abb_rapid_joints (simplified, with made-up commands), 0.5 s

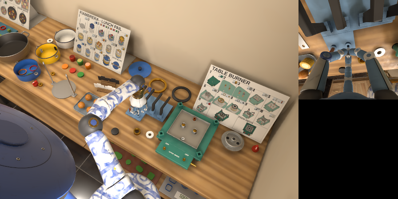R joints -69 67 -75 84 66 79 123, 526 264 935, -1 1 -100, -68 -73 0, 6, tips 0 -11 146, 9 5 146, -11 6 146. Torso joints 551. Base. Camera -85 -157 2079, 50 29 -81, 50 -86 1
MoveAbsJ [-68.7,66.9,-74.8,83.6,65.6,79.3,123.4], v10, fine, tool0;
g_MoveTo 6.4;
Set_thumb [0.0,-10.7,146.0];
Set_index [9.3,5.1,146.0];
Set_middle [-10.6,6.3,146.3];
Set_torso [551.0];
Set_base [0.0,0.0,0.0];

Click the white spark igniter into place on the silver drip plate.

MoveAbsJ [-68.7,65.3,-76.1,84.0,64.2,80.7,122.8], v30, fine, tool0;
g_MoveTo 0.0;
Set_thumb [0.0,-0.2,140.6];
Set_index [-3.1,-1.4,138.2];
Set_middle [2.7,-1.8,138.2];
Set_torso [552.0];
